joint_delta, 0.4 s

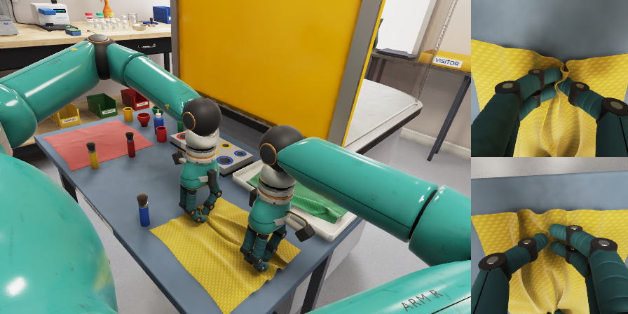R joints 114 59 -74 119 95 -88 -93, 425 -94 23, -3 -1 -100, -100 2 3, 1, tips 0 -11 145, 12 8 146, -12 8 146. L joints 123 59 -87 120 -82 78 86, 418 84 16, -3 -1 -100, 100 -1 -3, 0, tips 0 18 144, 12 4 145, -12 1 144. Torso joints 344. Base. Camera 84 -307 470, 65 57 -50, 69 -72 7

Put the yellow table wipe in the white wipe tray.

R501501500500496500500516t500493500i500509500m500509500 L498499499500501499499500t500497499i500502499m500500500 B500500500
